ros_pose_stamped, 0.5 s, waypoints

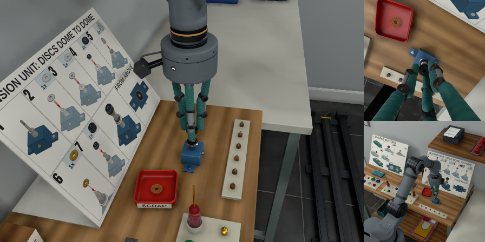R 610 -48 93, 0 0 -100, 94 -35 0, 23. Camera 493 448 529, 21 -74 -63, -97 -23 -4
pose: {position: {x: 0.6101, y: -0.0479, z: 0.0927}, orientation: {x: 0.822, y: 0.570, z: -0.001, w: 0.001}}
gripper: {position: 0.0233}

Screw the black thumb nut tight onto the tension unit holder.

pose: {position: {x: 0.6101, y: -0.0479, z: 0.0927}, orientation: {x: 0.999, y: 0.053, z: 0.004, w: 0.002}}
gripper: {position: 0.0139}
